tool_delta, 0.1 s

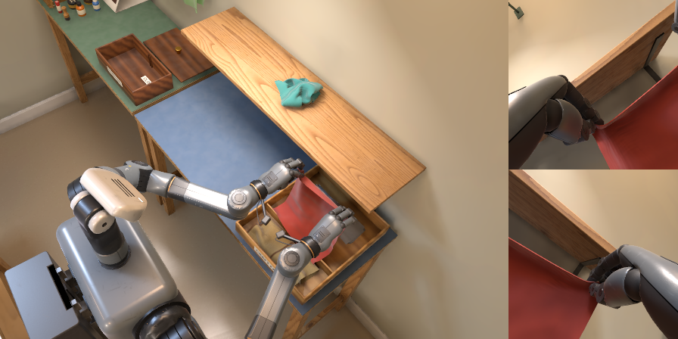R 323 1158 631, 68 52 52, 41 -86 32, 0, tips 17 58 118, 25 67 124, 6 68 124, -14 64 120. L 200 1154 782, 70 52 50, -42 86 -30, 0, tips 12 -51 119, 24 -49 124, 6 -66 122, -13 -54 121. Base. Camera 2259, 4 82 57, 100 -5 0

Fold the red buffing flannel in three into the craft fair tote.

R500496531500500500500t504516490i499485495m500493498r500498500 L499503530500500500500t509480490i498519491m500502499r500500500 B500500500
